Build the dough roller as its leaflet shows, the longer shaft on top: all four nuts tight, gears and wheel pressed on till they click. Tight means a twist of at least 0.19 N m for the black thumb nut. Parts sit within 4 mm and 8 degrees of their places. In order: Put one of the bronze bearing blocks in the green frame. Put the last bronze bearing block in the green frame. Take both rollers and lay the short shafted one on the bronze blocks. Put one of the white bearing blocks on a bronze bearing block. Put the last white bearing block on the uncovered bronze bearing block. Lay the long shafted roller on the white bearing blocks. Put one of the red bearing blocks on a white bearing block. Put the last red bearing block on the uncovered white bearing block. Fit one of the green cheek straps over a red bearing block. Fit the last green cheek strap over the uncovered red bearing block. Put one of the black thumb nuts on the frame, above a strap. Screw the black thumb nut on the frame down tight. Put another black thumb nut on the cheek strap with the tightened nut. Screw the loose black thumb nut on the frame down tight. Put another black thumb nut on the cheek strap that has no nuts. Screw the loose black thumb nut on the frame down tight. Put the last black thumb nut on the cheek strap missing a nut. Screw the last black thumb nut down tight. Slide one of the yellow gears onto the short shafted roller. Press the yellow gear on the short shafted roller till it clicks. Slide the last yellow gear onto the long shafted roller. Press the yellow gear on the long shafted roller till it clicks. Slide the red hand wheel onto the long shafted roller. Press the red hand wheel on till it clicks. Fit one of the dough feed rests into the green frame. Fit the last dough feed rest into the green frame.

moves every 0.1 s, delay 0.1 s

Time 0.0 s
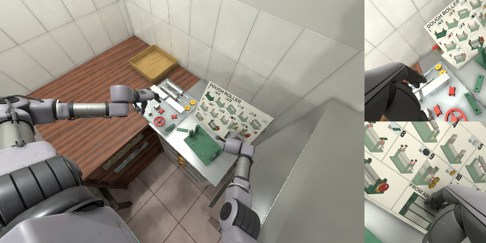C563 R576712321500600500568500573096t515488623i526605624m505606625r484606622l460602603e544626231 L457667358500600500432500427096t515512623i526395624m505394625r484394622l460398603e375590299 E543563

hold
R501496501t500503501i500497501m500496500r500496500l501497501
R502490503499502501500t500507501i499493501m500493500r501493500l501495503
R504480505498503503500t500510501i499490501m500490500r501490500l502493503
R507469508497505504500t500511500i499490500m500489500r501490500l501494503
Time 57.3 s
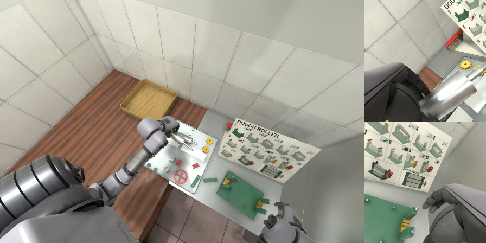C563 R601686231483598493581518555079t515499625i525591626m505594625r489540566l473537560e526655168 L487681325500600500432500427037t517484625i522432626m505433625r488457555l472460551e423653246 E543563

R528513516490521514500t500511500i499490500m500489500
R521509512493515510500t500505500i500496500m500495500
R511506506496508506500t500504500i500497500m500495500
R504502502498503502500t500503500m500497500
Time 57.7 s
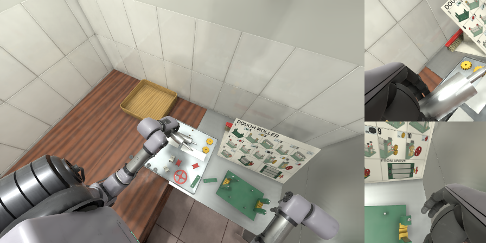C563 R611691236462592488587540528058t515510625i524581626m505584626r489540566l473537560e543651186 L487681325500600500432500427037t515484624i522432626m505432626r488457555l472460551e423654246 E543563

Rt500499500i500500499m500499500
R500500501t500507499i500496499m500496499r500500499l500501499
Rt500501500i500499500m500499500
Rt500504500i500498501m500497500 B500501503
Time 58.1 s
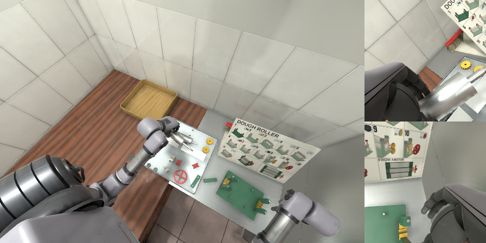C563 R611691237461591488587541526051t515513624i523579625m505580625r489540566l473538559e545650188 L487681325500600500432500427037t515484624i522432626m505432626r488457555l472460551e423654246 E543563

Rt500499500i500502500m500501500 B499505511
Ri500501500r500500501 B498511522
Rm500501500 B497517534
B497522545
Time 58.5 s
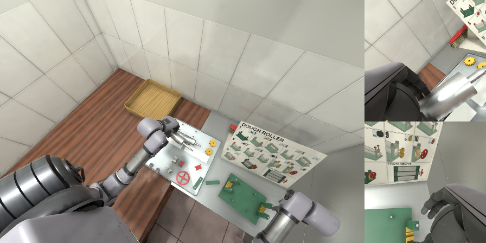C563 R613689241461591487587541527051t515514624i523580625m505580625r489540566l473538559e547649190 L487680328500600500433500426037t515484624i522432626m505432626r488457555l472460551e425652248 E543563

B496525554
B495529562
L499498500 B494532568
B493535575
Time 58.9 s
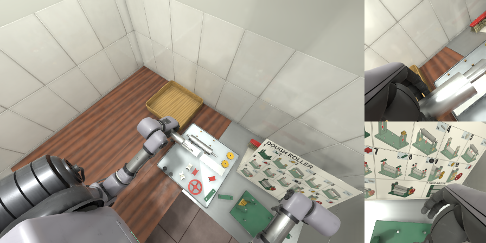C563 R609689240461591486587541529052t515513624i523580625m505580625r489540566l473538559e545649186 L482680324501600500434500425037t515484624i522432626m505432626r488457555l472460551e423652244 E543563

B493536576
L500498500500500501500 B493536577
B492536578
B493535575
